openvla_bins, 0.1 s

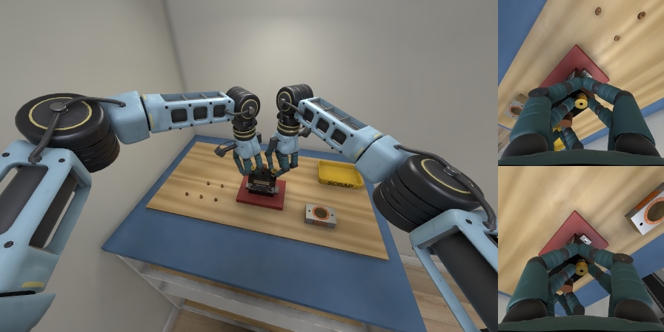R 97 8 586, -7 77 63, 51 57 -64, 0, tips 19 -9 127, 19 4 126, -19 17 130, -19 -15 130. L -2 13 584, 7 72 69, -51 -57 64, 0, tips 19 8 128, 19 -4 126, -19 -16 130, -19 17 130. Base. Camera 1385, 0 -74 -67

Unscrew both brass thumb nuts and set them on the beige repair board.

128 128 128 128 128 128 5 128 123 130 128 136 130 128 136 131 128 120 131 128 128 128 128 128 128 3 128 133 130 128 120 131 128 120 131 128 136 131 128 128 128
